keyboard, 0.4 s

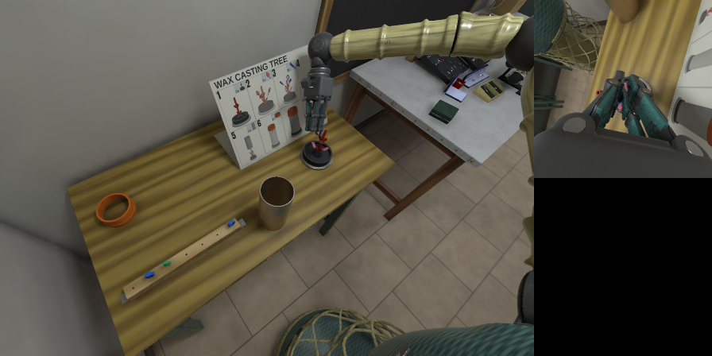R 188 571 562, -1 73 -68, -47 60 65, 8. Base. Camera 707, 5 85 53, 100 -6 0

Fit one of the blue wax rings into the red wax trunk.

> d1 r3 z15
